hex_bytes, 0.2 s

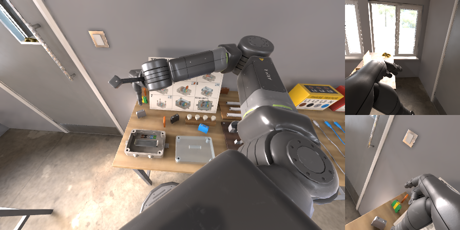R -157 320 390, -30 94 17, -43 -30 85, 72, tips 15 -12 123, 15 105 124, 6 44 74, -10 40 66, -22 39 59. L -536 107 -61, -32 66 68, 94 33 12, 96, tips 15 12 123, 21 -106 124, 4 -106 125, -13 -107 122, -28 -104 102. Base. Head -32 50. Camera 555, 0 78 63, 100 -1 0

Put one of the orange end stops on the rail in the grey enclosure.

6416E28D7937712A3B409800800800800800800800800800800800800800800800800800800800800800000800800800800800800800800800800800800800800800800800800800800
